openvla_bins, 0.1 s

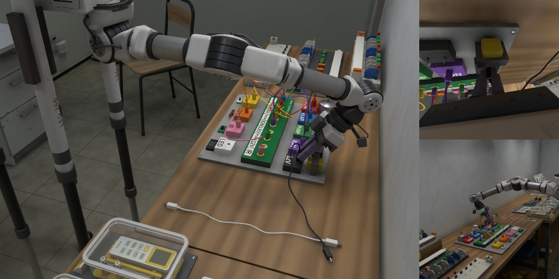R 253 40 1069, -59 66 47, -7 54 -84, 11. Base. Camera 677, 0 -83 -55

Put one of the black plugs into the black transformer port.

128 130 129 128 128 128 0 128 128 128
